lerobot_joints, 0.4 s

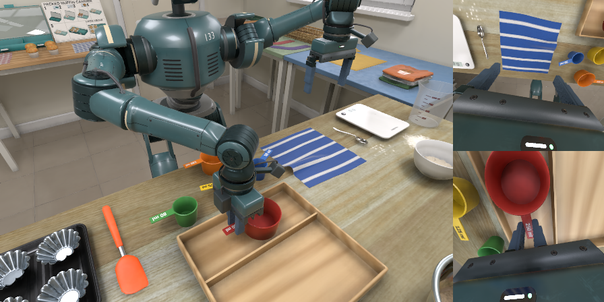R joints 95 12 -104 59 -80 82 -53, 578 -75 60, 0 -1 -100, 99 15 0, 17. L joints 138 62 -117 111 -65 97 -135, 388 295 242, 0 0 -100, 0 -100 0, 110. Torso joints 295. Base. Camera 897 -240 528, -73 33 -60, 42 91 -1
{"right_j1.pos": 94.5, "right_j2.pos": 11.7, "right_j3.pos": -103.7, "right_j4.pos": 58.8, "right_j5.pos": -79.7, "right_j6.pos": 81.7, "right_j7.pos": -52.9, "right_grip.pos": 15, "left_j1.pos": 137.5, "left_j2.pos": 61.7, "left_j3.pos": -117.2, "left_j4.pos": 110.8, "left_j5.pos": -64.8, "left_j6.pos": 97.3, "left_j7.pos": -134.5, "left_grip.pos": 100, "t1.pos": 294.6, "forward.pos": 0.0, "left.pos": 0.0, "turn_left.pos": 0.0}

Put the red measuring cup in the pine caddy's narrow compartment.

{"right_j1.pos": 94.6, "right_j2.pos": 11.6, "right_j3.pos": -103.8, "right_j4.pos": 58.8, "right_j5.pos": -79.8, "right_j6.pos": 81.7, "right_j7.pos": -52.8, "right_grip.pos": 26, "left_j1.pos": 137.5, "left_j2.pos": 61.7, "left_j3.pos": -117.2, "left_j4.pos": 110.8, "left_j5.pos": -64.8, "left_j6.pos": 97.3, "left_j7.pos": -134.5, "left_grip.pos": 100, "t1.pos": 294.6, "forward.pos": 0.0, "left.pos": 0.0, "turn_left.pos": 0.0}
